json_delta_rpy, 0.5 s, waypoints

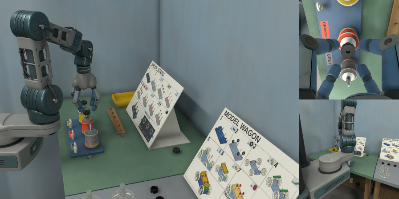R 348 215 951, 0 0 -100, 86 -50 0, 54, tips 0 -36 157, 37 0 157, 0 37 157, -37 0 157. Base. Camera 579 -1131 1544, 3 92 -39, 100 -4 0

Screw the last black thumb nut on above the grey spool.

{"arm": {"position": {"x": 97.2, "y": -57.0, "z": 27.5}, "rotation": {"roll": 0.7, "pitch": 0.0, "yaw": 35.3}, "thumb": {"thumb_x": 0.0, "thumb_y": -0.7, "thumb_z": -0.3}, "index": {"index_x": 0.1, "index_y": 0.0, "index_z": -0.4}, "middle": {"middle_x": 0.0, "middle_y": 0.2, "middle_z": -0.4}, "ring": {"ring_x": -1.0, "ring_y": 0.0, "ring_z": 0.0}}}
